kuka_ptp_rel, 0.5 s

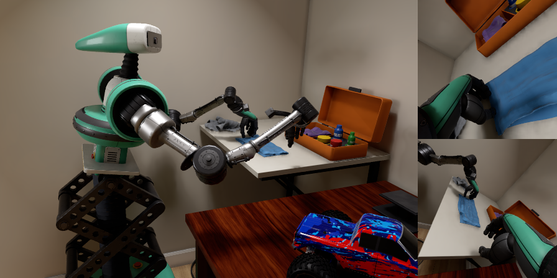R joints 57 48 -14 81 98 -85 -50, 583 -292 116, 15 30 -94, 42 84 34, 28, tips 15 25 124, 21 68 126, 4 68 125, -13 68 121, -28 70 110. L joints 59 13 -39 94 9 -100 41, 612 90 22, 0 10 -99, -99 -14 -1, 29, tips 15 -25 125, 21 -69 125, 4 -68 125, -12 -69 121, -28 -71 109. Torso joints 189. Base. Camera -102 -1298 498, 33 89 -31, 94 -35 1

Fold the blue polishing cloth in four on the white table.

R: PTP_REL {A1 0.06, A2 -0.05, A3 -0.05, A4 -0.07, A5 -0.04, A6 -0.01, A7 -0.01}
R: GRIP(28.3)
L: PTP_REL {A1 -0.79, A2 0.31, A3 -0.11, A4 0.03, A5 -0.22, A6 0.79, A7 0.16}
L: GRIP(28.1)
